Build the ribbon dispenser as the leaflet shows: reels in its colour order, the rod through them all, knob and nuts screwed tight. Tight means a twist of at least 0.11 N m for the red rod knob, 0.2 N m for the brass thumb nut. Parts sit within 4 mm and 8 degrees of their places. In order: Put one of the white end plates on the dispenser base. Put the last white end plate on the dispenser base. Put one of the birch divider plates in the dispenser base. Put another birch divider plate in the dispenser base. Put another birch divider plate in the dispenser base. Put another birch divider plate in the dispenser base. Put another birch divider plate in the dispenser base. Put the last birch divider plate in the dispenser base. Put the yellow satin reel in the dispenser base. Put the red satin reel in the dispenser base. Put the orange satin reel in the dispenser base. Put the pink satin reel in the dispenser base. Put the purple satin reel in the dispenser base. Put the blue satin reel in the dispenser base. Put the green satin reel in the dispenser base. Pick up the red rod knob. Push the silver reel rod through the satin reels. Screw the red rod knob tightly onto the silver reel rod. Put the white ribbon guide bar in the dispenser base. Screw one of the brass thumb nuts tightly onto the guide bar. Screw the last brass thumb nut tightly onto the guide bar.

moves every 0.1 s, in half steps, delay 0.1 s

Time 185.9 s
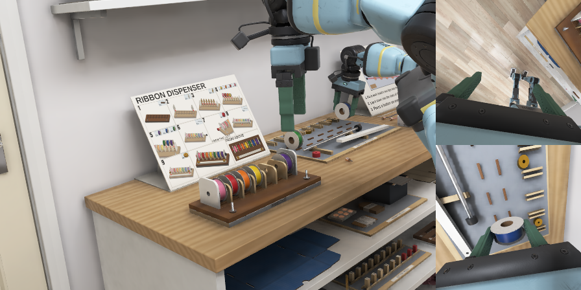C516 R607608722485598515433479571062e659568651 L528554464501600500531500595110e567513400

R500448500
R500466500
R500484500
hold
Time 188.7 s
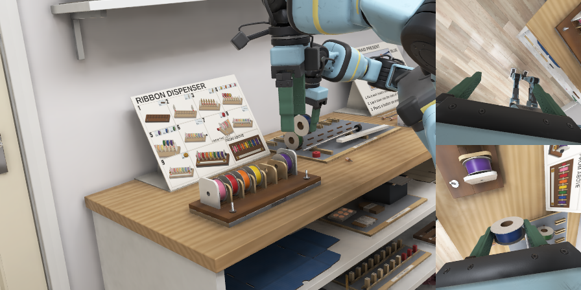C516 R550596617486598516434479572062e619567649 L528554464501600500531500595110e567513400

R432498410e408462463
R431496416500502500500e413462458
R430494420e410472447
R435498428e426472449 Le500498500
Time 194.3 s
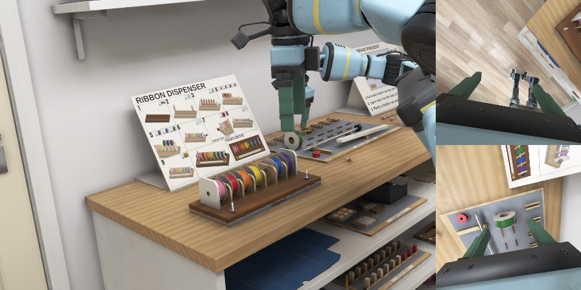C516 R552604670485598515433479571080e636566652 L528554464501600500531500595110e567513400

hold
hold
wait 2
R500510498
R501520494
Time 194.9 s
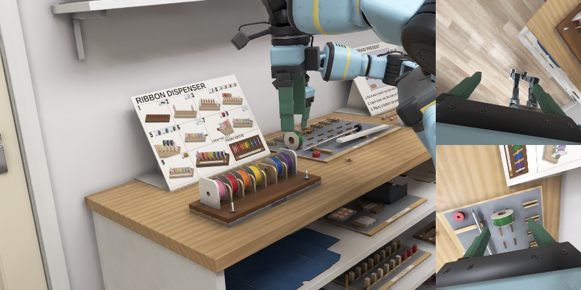C516 R553605670485598516433478571080e636566652 L528554464501600500531500595110e567513400

R503538492
R503550492
R500556498e506508501
R495554503e500506500
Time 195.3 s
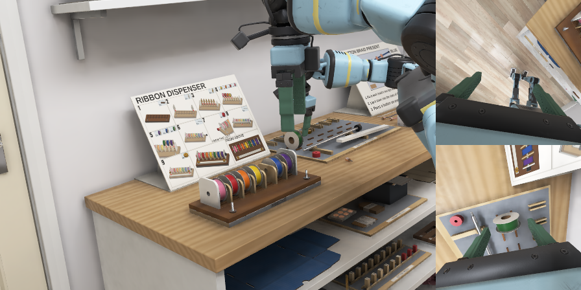C516 R553613669485598516433479571080e637568652 L528554464501600500531500595110e567513400

R495540505498500500500e498502500
R495526503e496504499
R498512502
hold
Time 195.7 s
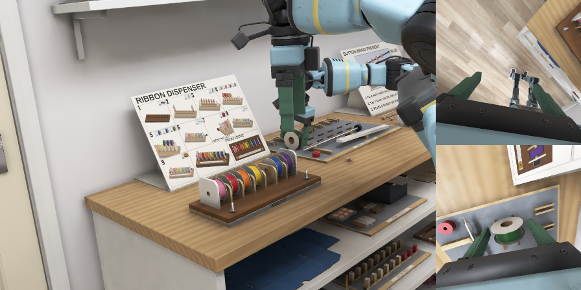C516 R552621670486598515433479572080e637569652 L528554464501600500531500595110e567513400

hold
R500498500500500500470
hold
hold
hold
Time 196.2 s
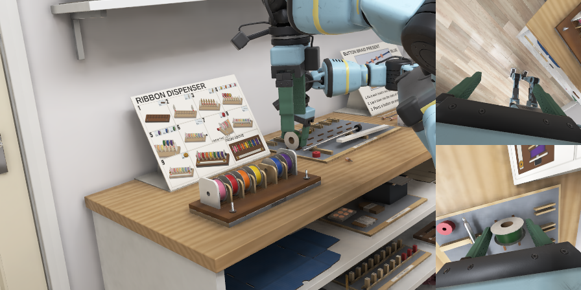C516 R552621670486598515433479572063e637569652 L528554464501600500531500595110e567513400

R500498500
R500492500
R500482500
R500464500
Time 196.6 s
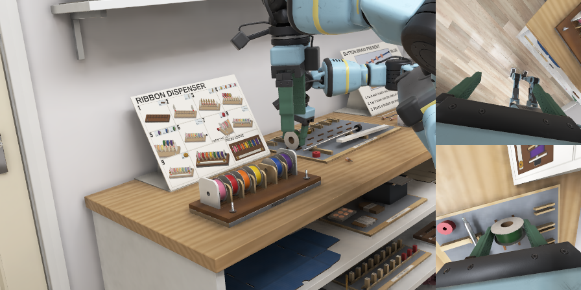C516 R552620670486598515433479572062e637569652 L528554464501600500531500595110e567513400

R500448500
R500440500
R498442500
R500458500
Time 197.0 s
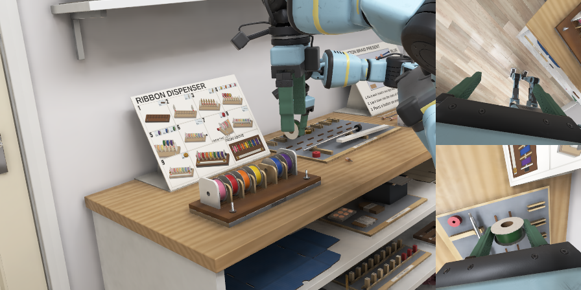C516 R552609670485598515433479572062e636566652 L528554464501600500531500595110e567513400

R500474500
R500488500
hold
hold
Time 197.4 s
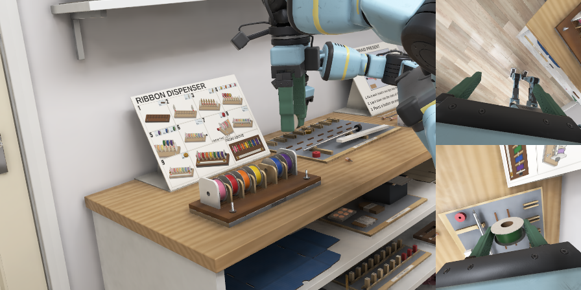C516 R552604670486598515433479572062e635565652 L528554464501600500531500595110e567513400

R497496494
R492490483
R487482466
R483476449
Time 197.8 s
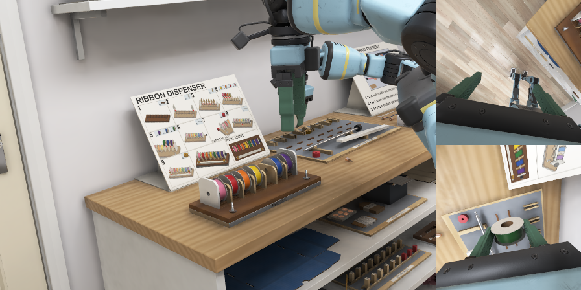C516 R551602666485598515433479572062e634565652 L528554464501600500531500595110e567513400

R475472432
R469470419
R466474410500500498500e455480490 Le500500500
R464480406
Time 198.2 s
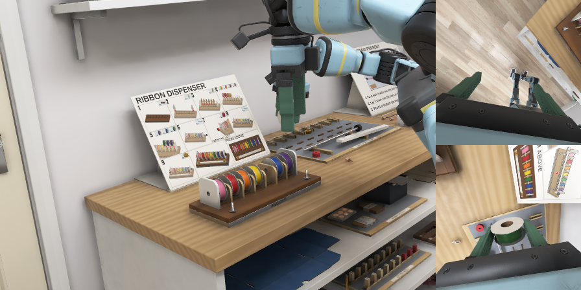C516 R544596649486598515433479572062e626562650 L528554464501600500531500595110e567513400

R465486404
R465492404500500500500
R463498404
R463502404500502500500
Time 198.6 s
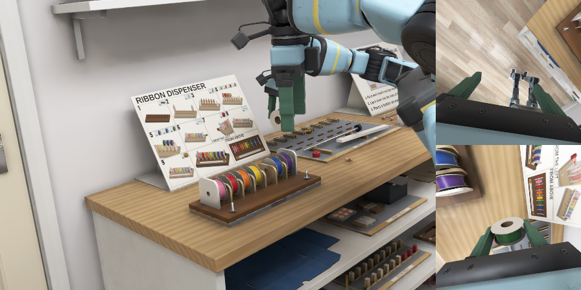C516 R536594628486598515434479572062e614560647 L528554464501600500531500595110e567513400

R465504404e436486469
R465504404
R463504404
R463506406
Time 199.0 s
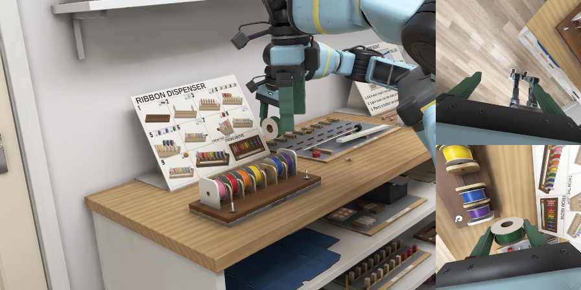C516 R529594610486598516434479572062e603558641 L528554464501600500531500595110e567513400

R464504406
R466500410
R470498421
R477498436e459486458
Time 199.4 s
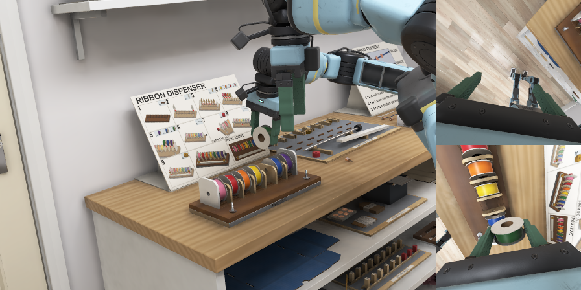C516 R521595590486598515434479572062e589557631 L528554464501600500531500595110e567513400

R484498457e476488472
R489498474
R495500489500502500500
hold
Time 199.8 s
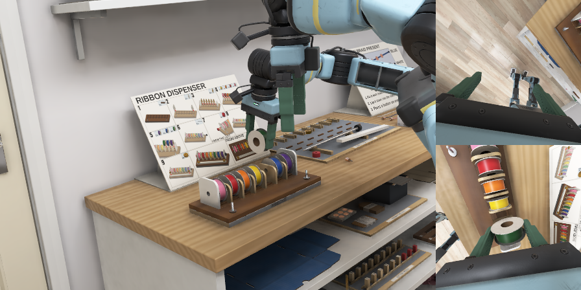C516 R518595582486598515434479573062e582555624 L528554464501600500531500595110e567513400

hold
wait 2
R500508500
R502520500
R502538500502502498500
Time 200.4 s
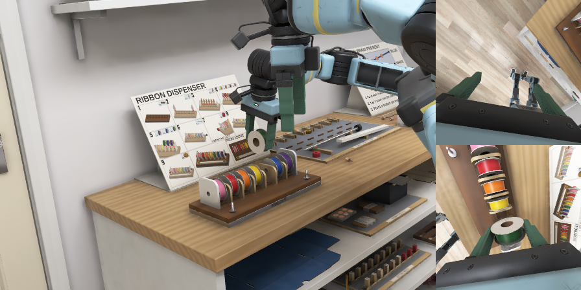C516 R518596582486598516435479573062e582556625 L528554464501600500531500595110e567513400

R500552500
R500562500
R502566500
R500558500
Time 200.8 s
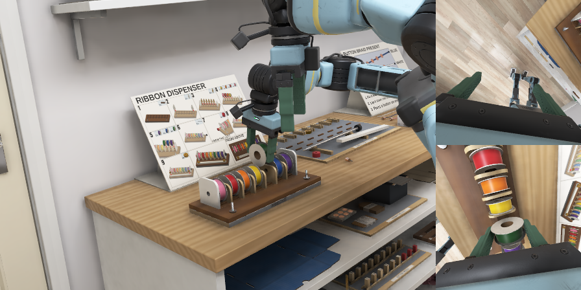C516 R518608582487598517435479573062e582562625 L528554464501600500531500595110e567513400

R500544500
R500530500
R500520500
hold
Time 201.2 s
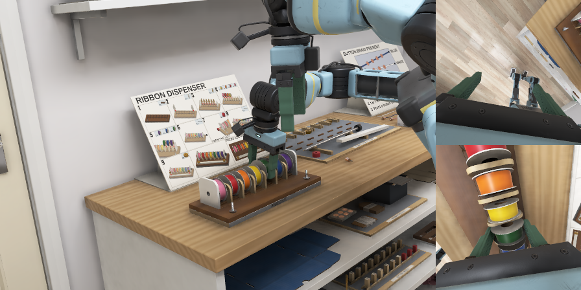C516 R518616582487598517435479573062e582566626 L528554464501600500531500595110e567513400

hold
R500502500
hold
R500502500500500500514
hold
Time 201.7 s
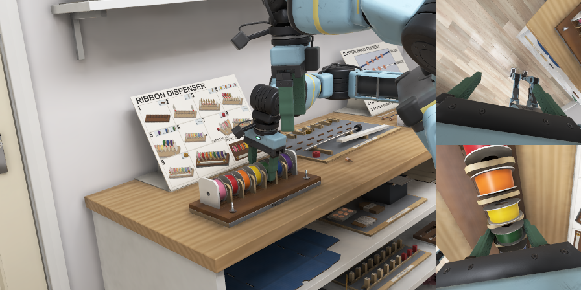C516 R518617582487598517435479573070e582566626 L528554464501600500531500595110e567513400

hold
hold
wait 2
R500490500
R500478500
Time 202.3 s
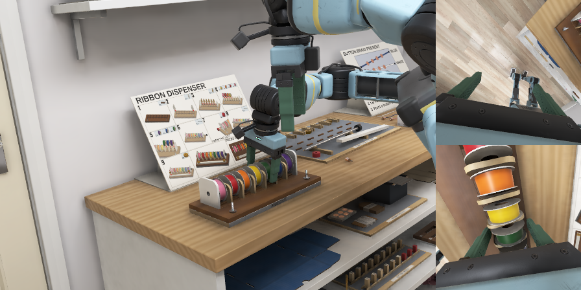C516 R518617582487598517435479573076e582566626 L528554464501600500531500595110e567513400

R500458500
R500442500
R498434500
R498436498
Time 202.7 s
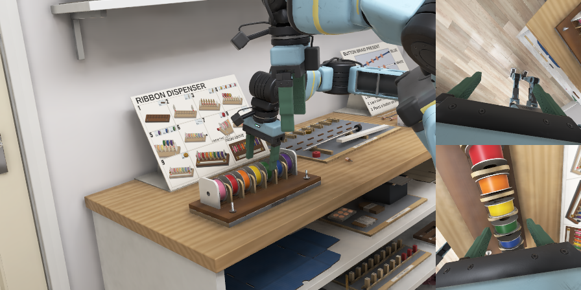C516 R518605582487598517435479573076e582561625 L528554464501600500531500595110e567513400

R500452500
R500470500
R500486502
R500496500
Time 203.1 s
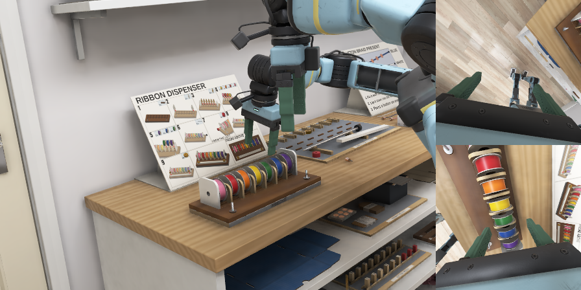C516 R518598582487598517435479573076e582557624 L528554464501600500531500595110e567513400

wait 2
B500499498
B501495491
B503490480
B504484468
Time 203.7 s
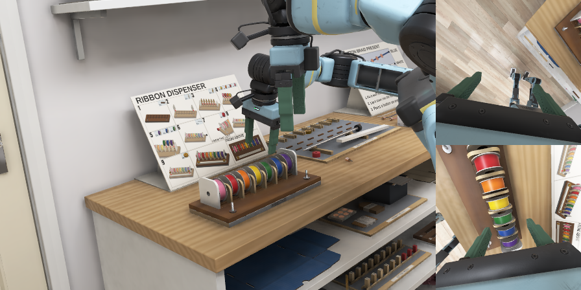C516 R519598583487598517436479574076e583557626 L528554466501600500532500595110e566513401

B505479458
B506475450
B507472442
B507468436
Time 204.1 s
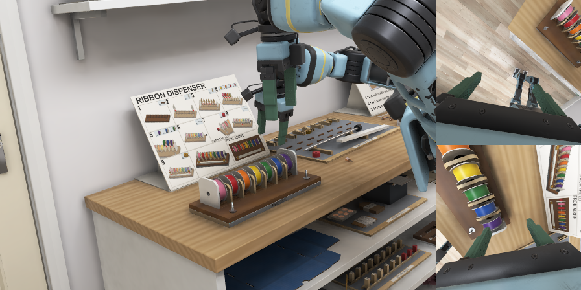C516 R533598610490598518447479582076e605557646 L525554493501600500545500589110e552513427

B507465431
B507464427
B508463425
B508463424
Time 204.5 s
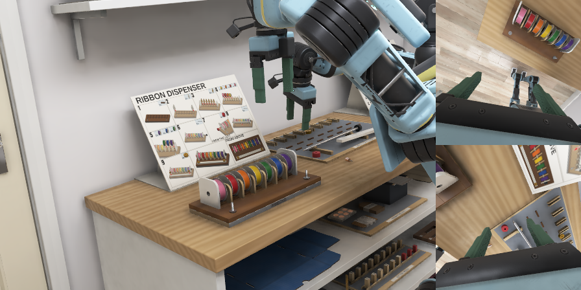C516 R560598647494598520466479592076e639557666 L528554534501600500563500578110e540513465

B508463426
B507464428
B507467433
B506470438
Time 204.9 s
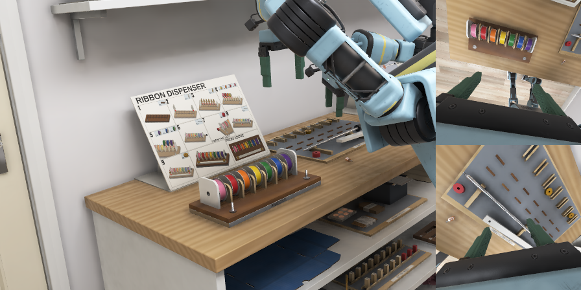C516 R596598678498598521487479597076e677557679 L540554575500600499578500562110e537513504

B506473445
B506477454
B505482463
B503487473
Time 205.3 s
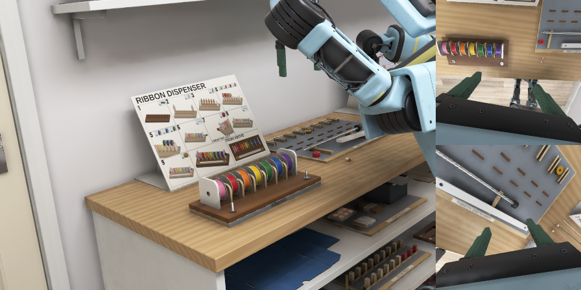C516 R623598693501598521501479598076e699557682 L552554599500600499586500550110e538513525

B502492483
hold
hold
hold
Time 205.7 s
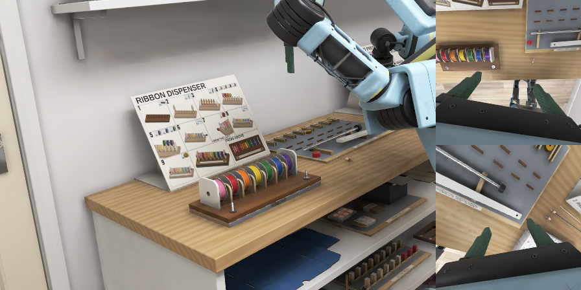C516 R634598698502598521506479598076e709557683 L558554608500600499589500545110e540513535

hold
hold
hold
hold
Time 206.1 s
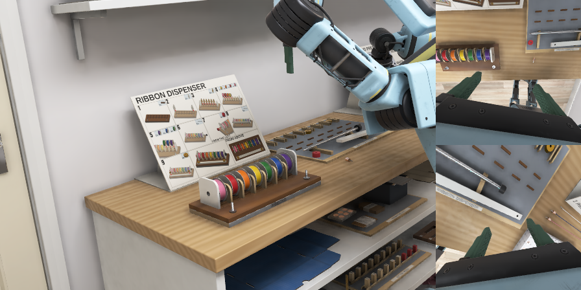C516 R634598698503598521506479598076e708557683 L558554608500600500589500545110e540513535

L500502500
L501506504502494498500
L503514510503486496500
L504528517505476491500
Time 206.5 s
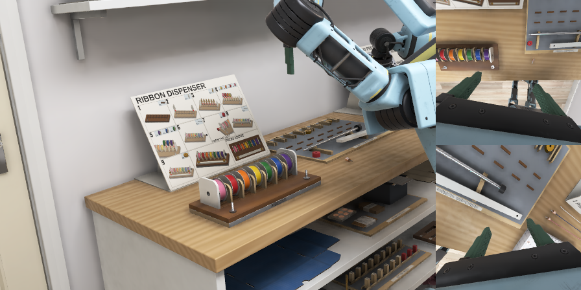C516 R634598698503598521506479598076e708557683 L558555609502600501587498550110e539513535

L507540525510464487500
L507554535513450482500
L510562542511442477460
L510566544510440473460
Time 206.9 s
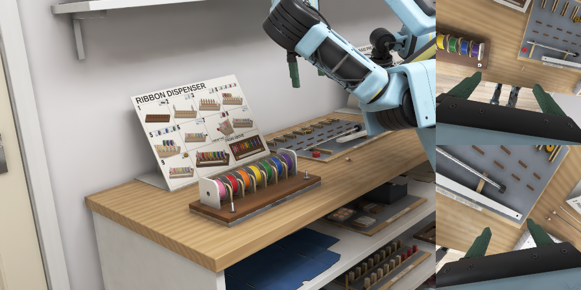C516 R634598698503598521506479598076e708557683 L560565615511599509568486572110e538515535

L512568544510438471460
L512568544506438469460
L510566546505440466462
L510568546503440464500
